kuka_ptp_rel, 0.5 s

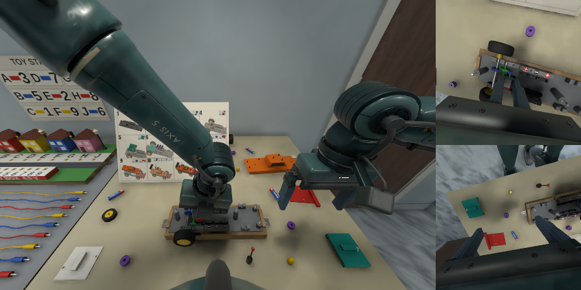R joints 105 59 -83 135 -70 98 -102, 300 -198 162, 1 0 -100, 0 100 0, 110. L joints 143 -7 -136 119 -53 46 87, 333 48 65, 12 22 -97, 4 -98 -21, 18. Torso joints 276. Base. Head 0 35. Camera 117 0 441, 82 0 -57, 0 -100 0

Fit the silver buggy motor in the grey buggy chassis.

R: PTP_REL {A1 -0.04, A2 0.07, A3 -0.02, A4 0.13, A5 -0.07, A6 -0.06, A7 0.04}
L: PTP_REL {A1 -2.79, A2 1.49, A3 1.43, A4 0.69, A5 -5.22, A6 1.50, A7 4.81}
L: GRIP(9.3)
